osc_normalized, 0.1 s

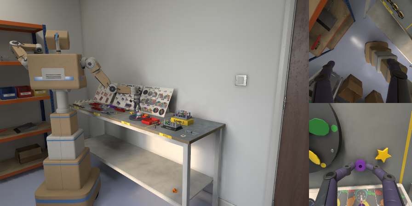R 189 -667 23, 0 0 -100, 78 62 0, 22, tips 0 -20 146, 0 19 146. L 335 350 381, 0 0 -100, 0 -100 0, 126, tips 0 75 146, 0 -74 147. Base. Camera -1812 -838 501, 98 0 -19, -1 -100 -1

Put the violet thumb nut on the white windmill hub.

[-0.015, -0.004, 0.092, -0.015, -0.006, 0.028, 0.88, 0.000, 0.000, 0.000, 0.000, 0.000, 0.000, 0.000, 0.000, 0.000, 0.000, 0.000, 0.000, -1.00, 0.000, 0.000, 0.000, 0.000, 0.000, 0.000, 0.000, 0.000, 0.000]
